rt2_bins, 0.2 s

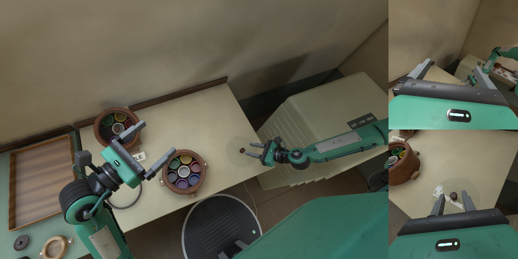R 356 -270 69, 68 39 -62, 50 -87 0, 42. L 468 108 443, 29 -96 -7, -95 -29 13, 110. Camera 279 116 871, 34 -23 -91, -50 -86 3

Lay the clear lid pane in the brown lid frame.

0 133 132 127 128 128 128 157 128 128 128 128 128 128 0
